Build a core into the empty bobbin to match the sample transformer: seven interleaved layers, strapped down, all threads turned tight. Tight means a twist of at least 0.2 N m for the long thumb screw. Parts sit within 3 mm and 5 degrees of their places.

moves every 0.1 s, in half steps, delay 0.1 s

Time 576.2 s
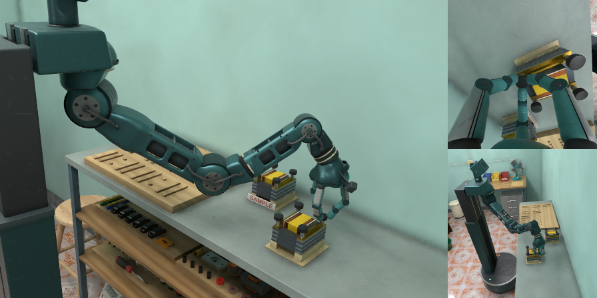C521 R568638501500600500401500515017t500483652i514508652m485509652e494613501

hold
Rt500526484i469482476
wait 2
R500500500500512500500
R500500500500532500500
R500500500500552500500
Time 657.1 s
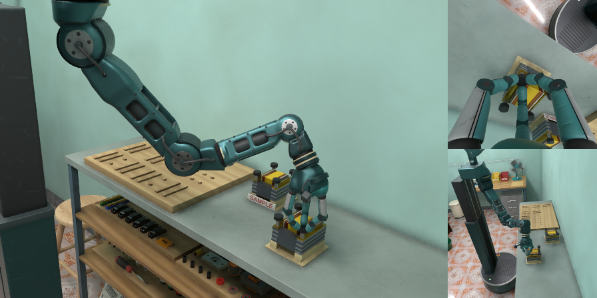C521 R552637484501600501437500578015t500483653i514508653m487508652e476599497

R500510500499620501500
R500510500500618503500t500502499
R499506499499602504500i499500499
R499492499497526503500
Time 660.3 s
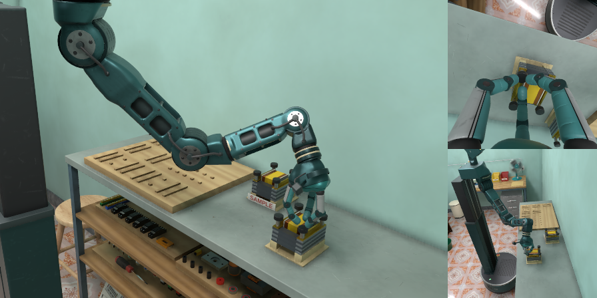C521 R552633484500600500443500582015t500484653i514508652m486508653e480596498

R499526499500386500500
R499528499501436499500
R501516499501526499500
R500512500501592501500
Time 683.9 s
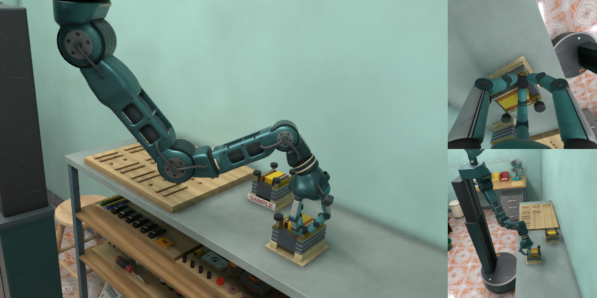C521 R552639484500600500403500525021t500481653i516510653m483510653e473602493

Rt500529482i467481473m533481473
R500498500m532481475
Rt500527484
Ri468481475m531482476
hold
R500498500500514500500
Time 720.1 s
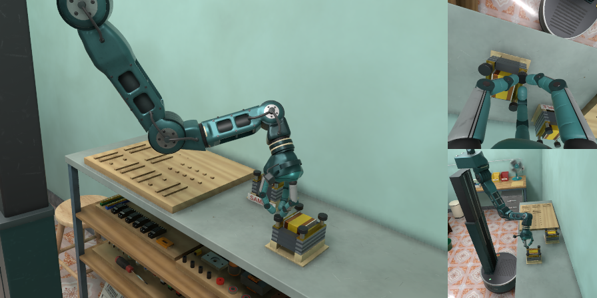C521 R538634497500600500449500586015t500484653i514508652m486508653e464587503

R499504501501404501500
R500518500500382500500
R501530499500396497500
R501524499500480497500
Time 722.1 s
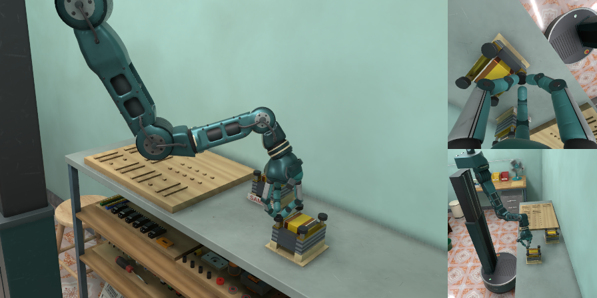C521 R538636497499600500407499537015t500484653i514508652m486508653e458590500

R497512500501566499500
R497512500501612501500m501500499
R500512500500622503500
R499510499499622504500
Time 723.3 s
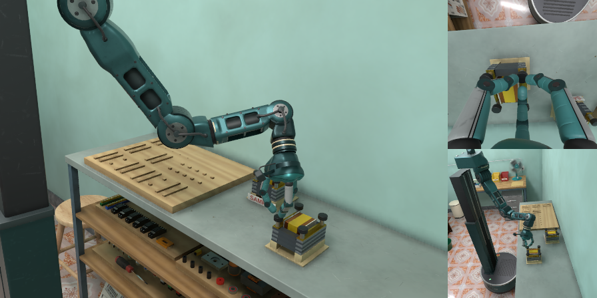C521 R538634497500600501468499595015t500484653i513508653m486508653e469584504

R499504499500382500500i501500500
R501518499500382500500
R501532499500398497500
R501524499500478497500t500501499
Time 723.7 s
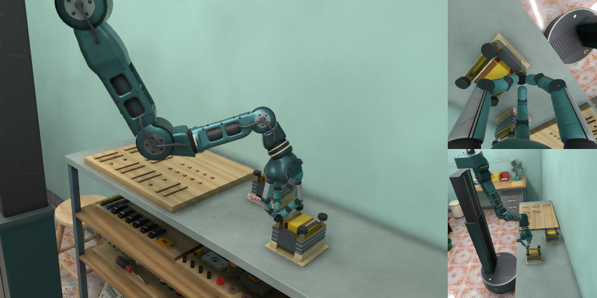C521 R538636497499600500407499537015t500484653i514508653m486508653e458590500

R497512500500566500500
R497512500501612501500
R499512499500622503500m499500500
R499512499500622503500
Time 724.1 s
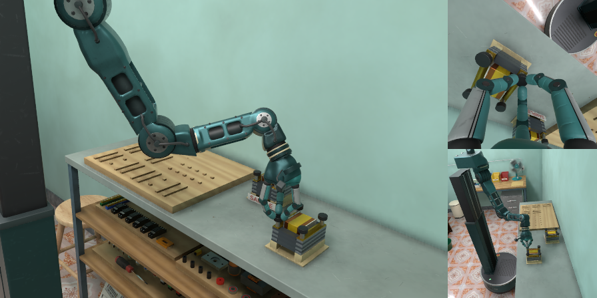C521 R538637497501600501432500573015t500483653i514508653m487508652e460590501

R499510499500622503500
R499510499499624504500
R499506499497608503500t500502500
R497492500497524503500
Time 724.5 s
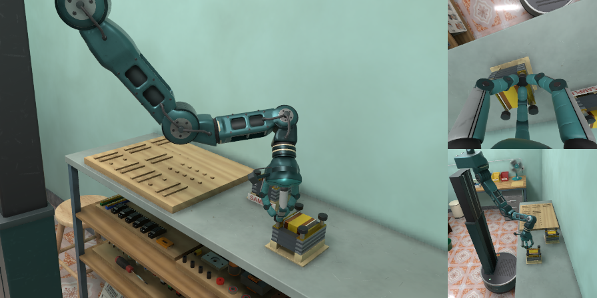C521 R538637497501600501511499599017t500484652i515509653m486508652e473581504

R497476500499436504500i498499499
R496478499499392501500
R494488497497392500500t500499500i499500500
R494498497497430500500
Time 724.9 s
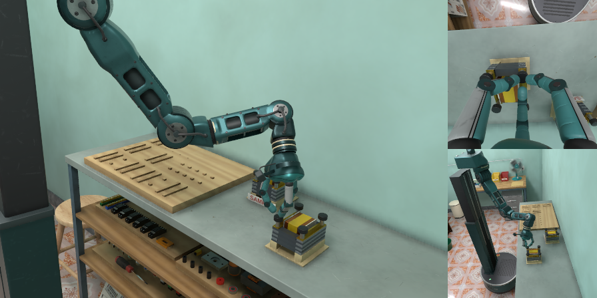C521 R538634497500600501468499595014t500485652i514508652m486508652e469584504

hold
R503502500
hold
hold
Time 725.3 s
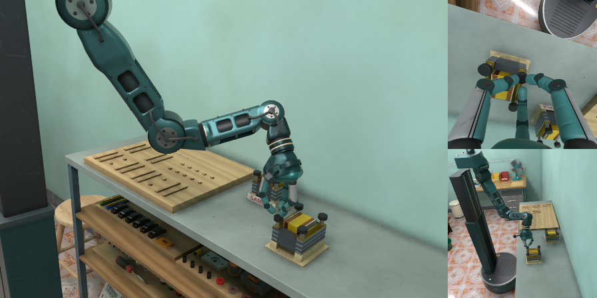C521 R538634497500600500449500586015t500484652i514508653m486508652e464587503

hold
R497500500500452500500
R497504500501402501500
R499518499500382500500
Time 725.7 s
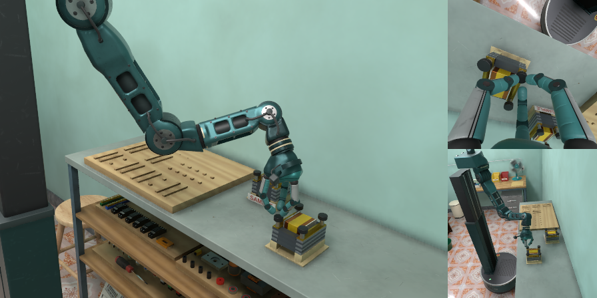C521 R538634497499600500431500572015t500484652i514508653m486508652e463588503

R501528499501396499500
R501522499501478499500
R500512500501566499500
R499512501500610500500m501499500
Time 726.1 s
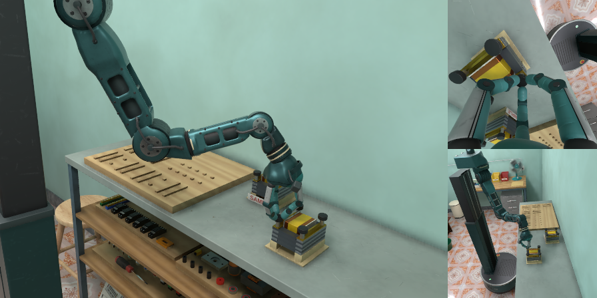C521 R538637497500600500408500539015t500485651i514508653m485509653e457591499

R500512500500620500500t500498501
R499510499500622503500t500498502
R499510499500624503500m502499500
R497510500500624503500t500498502
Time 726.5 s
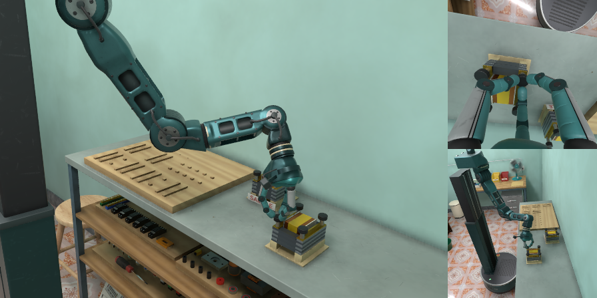C521 R538637497501600501469499595017t500484652i515509653m485509653e466586503

R497508500499614501500i498499499
R499504499497574503500m504498498
Rt500503499i497498499
Rt500503498i496498498m505497497
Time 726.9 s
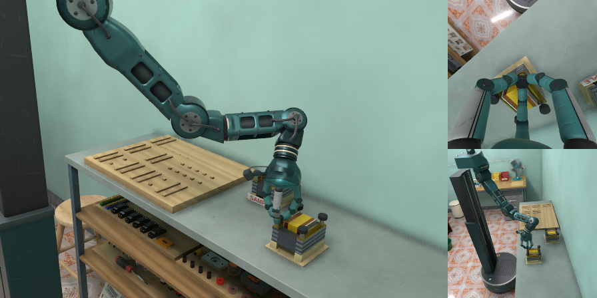C521 R538638497500600500533500594021t500481654i516509653m484509654e478577505

Rt500504498m506497497
R497498497500494500500t500502498i498499498m504497497
R499486499500462500500t500496498i503502498m500500497
R499476499500426500500t500495498i504502498m500500497
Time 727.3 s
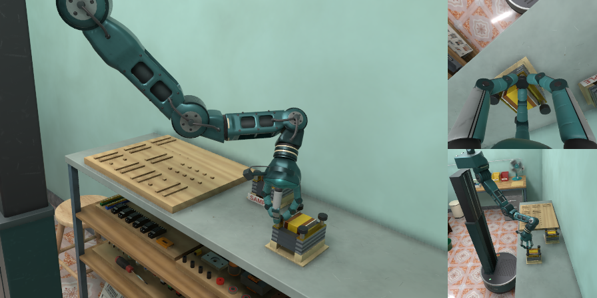C521 R538638497500600500529500596021t500482653i516509653m483510653e478577505

R499480499500408500500t500495499i504502499m499501498
R497492500500406500500i503502501m497502501
R499500501499406499500t500499501m497502502
R500502500499404499500t500500501
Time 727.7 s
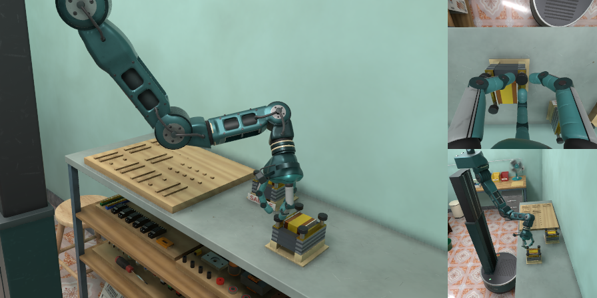C521 R538635497499600500464499593028t500476652i520511652m482511651e468584504

R500502500500404500500
R500500497500406500500
R499500499501406499500
R499500499501412499500
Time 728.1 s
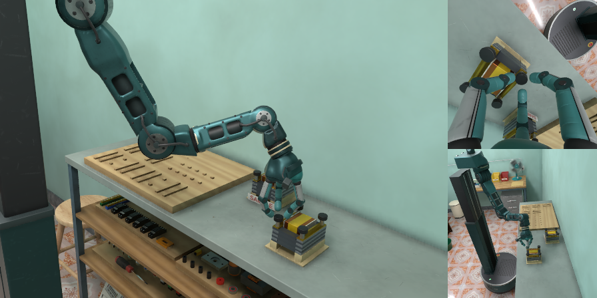C521 R538635497499600500412500548030t500476653i520512652m480511653e459590501

R500508500501444499500
R501514499
R499518499500498500500
R500514500
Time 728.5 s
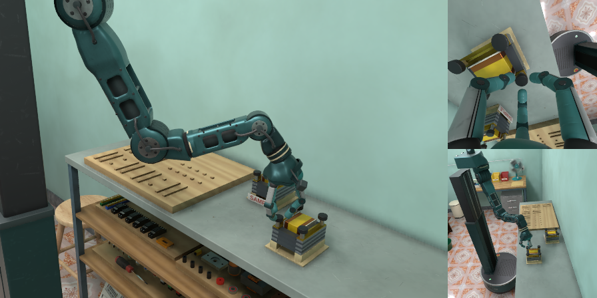C521 R538637497500600500401500516030t500476653i520512652m480511653e456592498

R500508500
hold
hold
hold
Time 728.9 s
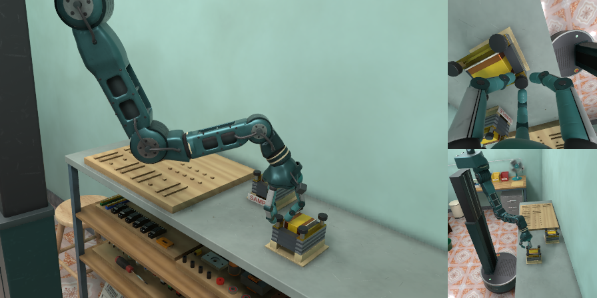C521 R538639497500600500401500516030t500476653i520512652m480511653e455592498

hold
R501500501
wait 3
Rt500505500i496498500m505497500
hold
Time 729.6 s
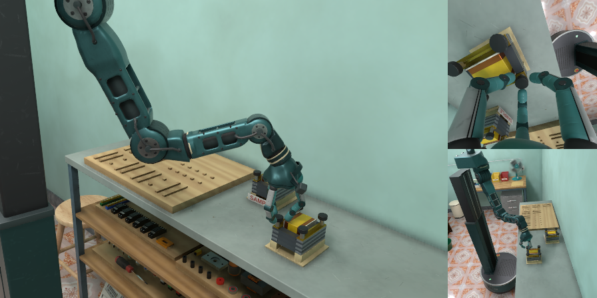C521 R538639497500600500401500516030t500476653i520512652m480511653e455592498

Rt500505500
Rt500501500i496498501m501500500
Ri496498500
Ri496498500
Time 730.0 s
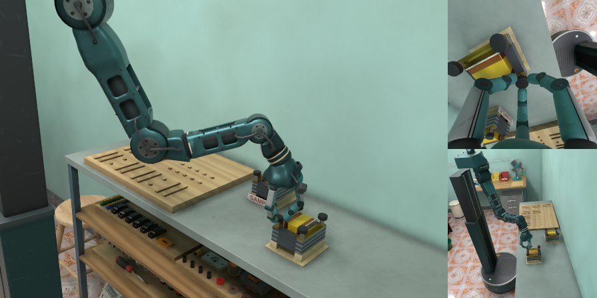C521 R538638497500600500401500516022t500480653i516509653m483510653e455592498

Rt500507497i493496496m509495496
Rt500518491i481489488m522487487
Rt500522489i476486483m527484482
Rt500521489
Ri476486484
Rt500521489m527484482
Ri475486483m527484481
Rt500522488i475486482m528483480
R501498501500510500500t500523488i474485482m529483480
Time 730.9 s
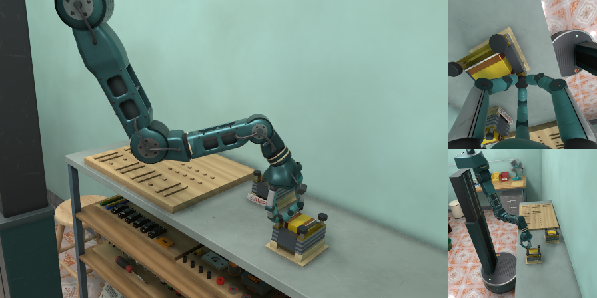C521 R538639497500600500401500516017t500482652i514508652m485509652e455592498

R500498500500532500500t500523487i474485481m529483479
R500498500500552500500t500523487i473484480m530482478
R500498500500564500500t500524487m530482478
R500498500499572501500t500524486i472484479m531481477
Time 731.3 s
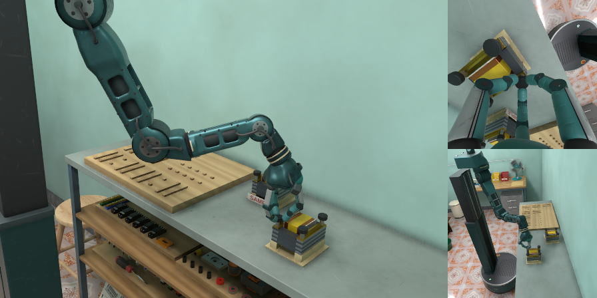C521 R538639497500600500407500536017t500483652i514508652m485509652e456591499

R500498500499574501500t500526485i470483477m532481475
R500498500500574500500t500527484i469482475m534480473
R500498500499574499500m534480473
R500498500500576500500m534480473
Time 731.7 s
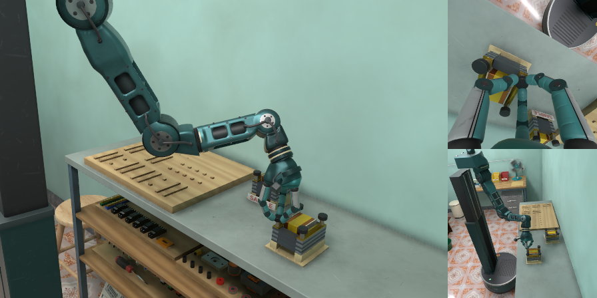C521 R538639497500600500438499579017t500483652i514508652m485509652e462588502

R501498499500576500500
R501498499499574501500
R501498499499574501500
R501498499500570500500
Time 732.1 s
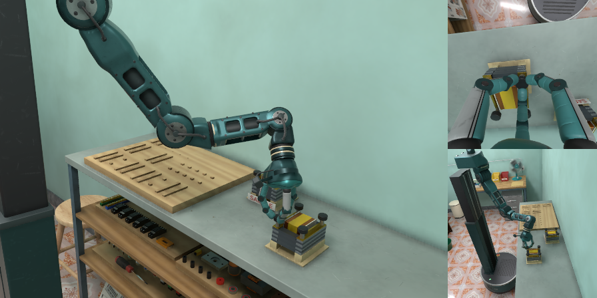C521 R538639497500600500488500599017t500483652i514508652m485509652e471583505

R501498499500562500500
R501498499500544500500
R500498497501522501500
hold
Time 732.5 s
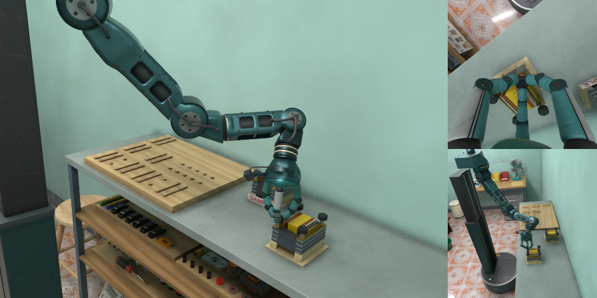C521 R538639497500600499530501595017t500483652i514508652m485509652e478577505

hold
Rt500520489i475486483m527484482
Rt500507497i491495495m510494495
Rt500499500i501500500m499500500
Rt500499500
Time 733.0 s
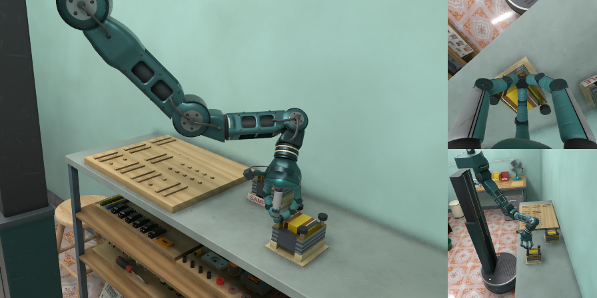C521 R538639497499600500532500595019t500482652i515509652m484509653e479576505

Rt500498500i501500500m499501500
Rt500498499i501500499m499500499
Rt500497500i502501499m498501499
hold
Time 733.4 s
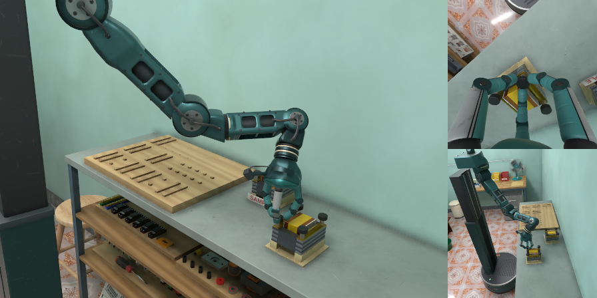C521 R538638497499600500533500594024t500480652i517510652m482511653e479576505

hold
Ri501501500
Rt500499500
hold
Rt500499500i501501500
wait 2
R500494500t500498500i501501500m499501500
R501488501
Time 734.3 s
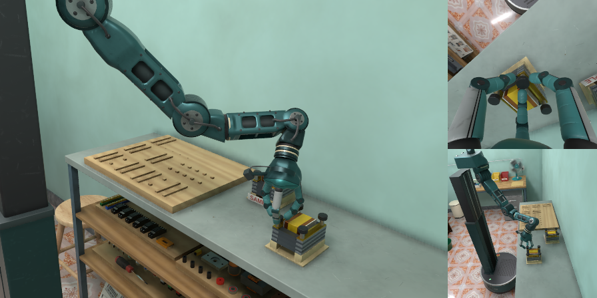C521 R538638497499600500533500594029t500477652i520511652m480511652e479576505

R501476501500494500500
R502466504500486500500
R506464508500472500500
R510464512500456500500
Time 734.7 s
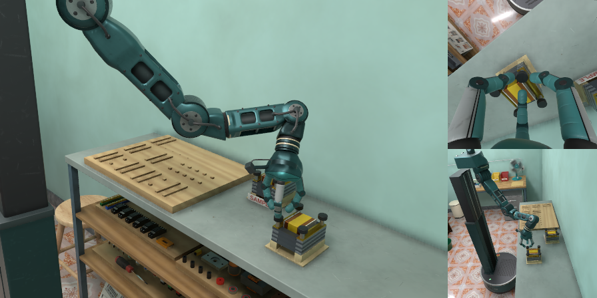C521 R539633497500600500526500597031t500476652i521512652m479512652e478577505

R516472518500442500500
R521482522500432500500
R522490523500428500500
R522494523500426500500
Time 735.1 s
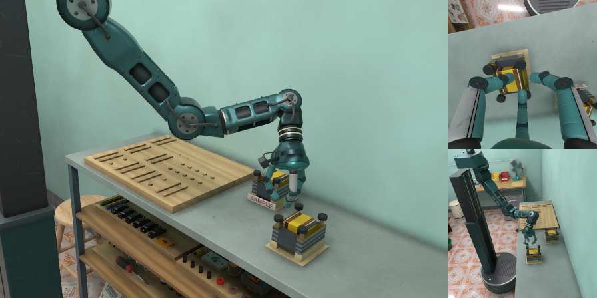C521 R542627501499600500482500598031t500476652i521512652m479512652e476579507

R522494523500428497500
R522492523500428497500
R522492523500428500500
R522490523500426500500
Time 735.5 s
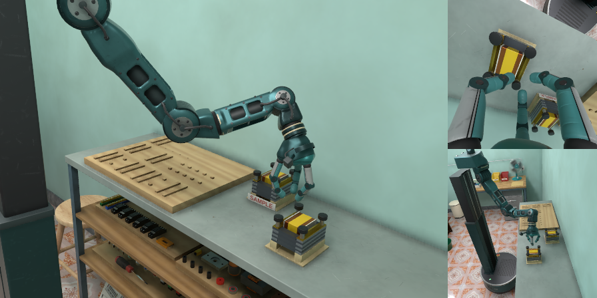C521 R547626506500600499434500575031t500476652i521512652m479512652e472581507

R522488523501426499500
R522490523501428499500
R522492520501436499500
R519492518500444500500
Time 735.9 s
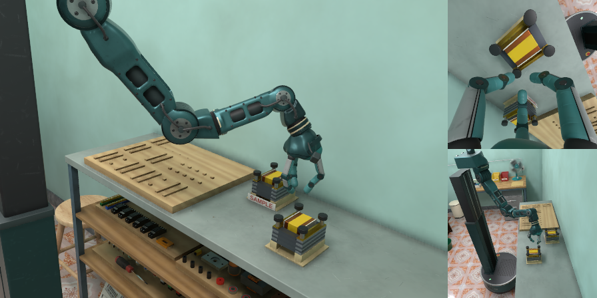C521 R552624511500600500405500530031t500476652i521512652m479512652e472582506

R512492514500458500500
R507494507501474499500
R503498503501488499500
hold
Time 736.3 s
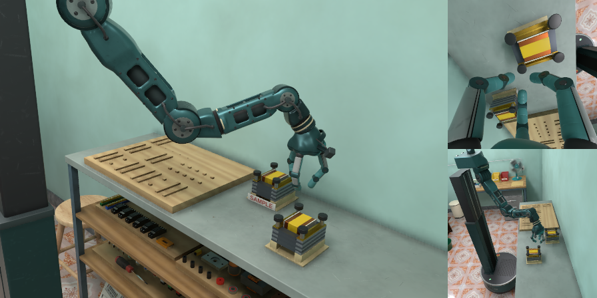C521 R555623514500600500400500504031t500476652i521512652m479512652e473581505

hold
hold
R500510500e500510500
R500526500e500526500
R500540500e500538500
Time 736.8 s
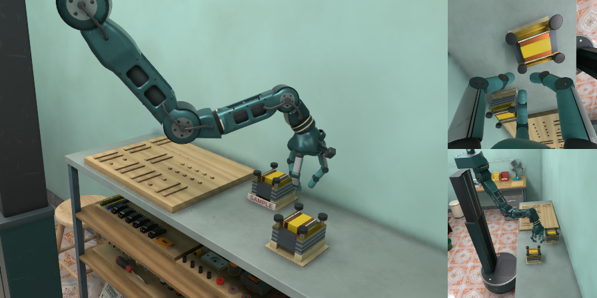C521 R555623514501600500400501503031t500476652i521512652m479512652e473581505

R500542500e500542500
R500536500e501538501
R499522501e501524501
R500506500
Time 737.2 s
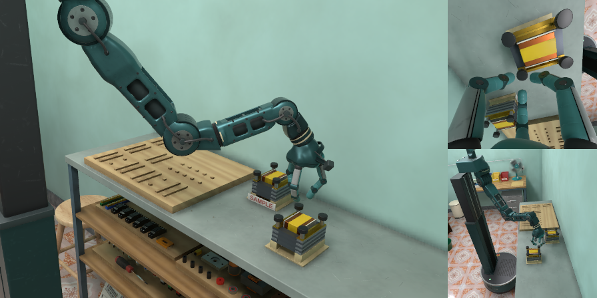C521 R555632514500600500400500503031t500476652i521512652m479512652e473590505

hold
hold
hold
hold
